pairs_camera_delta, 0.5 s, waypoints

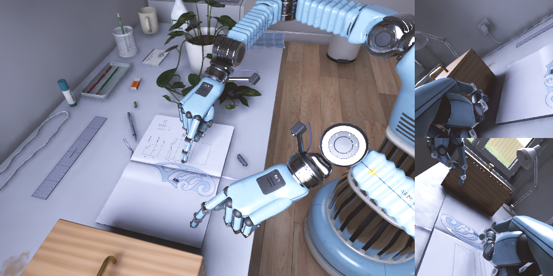R -25 2 735, 0 73 68, -59 55 -60, 0, tips 35 119 85, 32 167 127, 6 62 69, -9 58 63, -21 58 56. L 53 160 538, -1 70 71, 96 -20 21, 0, tips 34 -119 86, 32 -167 127, 6 -63 69, -9 -58 63, -22 -57 57. Camera 1317, -4 -69 -73

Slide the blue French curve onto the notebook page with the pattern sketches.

R: position x=+6 y=+43 z=-40 rotation rx=-0.3 ry=-0.1 rz=+0.2 thumb thumb_x=+0 thumb_y=+0 thumb_z=+0 index index_x=+0 index_y=+0 index_z=+0 middle middle_x=+0 middle_y=+0 middle_z=+0 ring ring_x=+0 ring_y=+0 ring_z=+0 little little_x=+0 little_y=+0 little_z=+0 | L: position x=-10 y=+18 z=+28 rotation rx=-0.2 ry=-0.2 rz=+1.8 thumb thumb_x=+0 thumb_y=+0 thumb_z=+0 index index_x=+0 index_y=+1 index_z=+0 middle middle_x=+0 middle_y=+0 middle_z=+1 ring ring_x=+0 ring_y=+0 ring_z=+0 little little_x=+0 little_y=+0 little_z=+0
